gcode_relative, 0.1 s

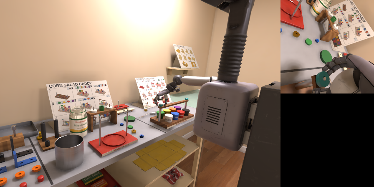R 509 -253 1002, -1 0 -100, 78 62 -1, 38, tips 13 14 105, 20 65 105, 5 65 105, -8 34 55. Base. Camera -129 590 1317, 69 -69 -23, -69 -72 6

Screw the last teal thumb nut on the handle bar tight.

G91 G1 X0.1 Y0.4 Z-0.4 A-0.2 B-0.2 C10.4 S38.6
